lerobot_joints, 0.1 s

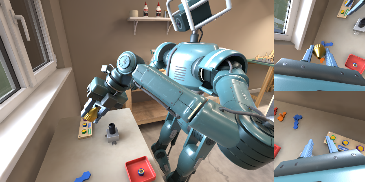R joints 41 21 -47 100 -146 67 17, 559 -24 112, 57 42 -70, 59 -81 0, 43. L joints 76 53 -60 113 -116 80 150, 540 205 284, 61 -17 -77, -79 -14 -60, 38. Torso joints 462. Base. Camera 501 592 526, -26 -88 -41, -96 29 -1
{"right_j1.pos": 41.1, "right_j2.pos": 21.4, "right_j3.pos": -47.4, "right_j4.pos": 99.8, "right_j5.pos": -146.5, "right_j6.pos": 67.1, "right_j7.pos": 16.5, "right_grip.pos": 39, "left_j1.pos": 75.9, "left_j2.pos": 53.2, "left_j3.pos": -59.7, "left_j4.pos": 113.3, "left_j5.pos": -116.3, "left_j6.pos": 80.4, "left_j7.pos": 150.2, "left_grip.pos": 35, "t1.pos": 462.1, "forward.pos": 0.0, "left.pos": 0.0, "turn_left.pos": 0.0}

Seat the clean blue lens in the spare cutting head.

{"right_j1.pos": 40.2, "right_j2.pos": 23.8, "right_j3.pos": -45.7, "right_j4.pos": 96.4, "right_j5.pos": -146.9, "right_j6.pos": 64.2, "right_j7.pos": 16.3, "right_grip.pos": 39, "left_j1.pos": 76.0, "left_j2.pos": 53.2, "left_j3.pos": -59.7, "left_j4.pos": 113.3, "left_j5.pos": -116.3, "left_j6.pos": 80.5, "left_j7.pos": 150.2, "left_grip.pos": 0, "t1.pos": 462.1, "forward.pos": 0.0, "left.pos": 0.0, "turn_left.pos": 0.0}
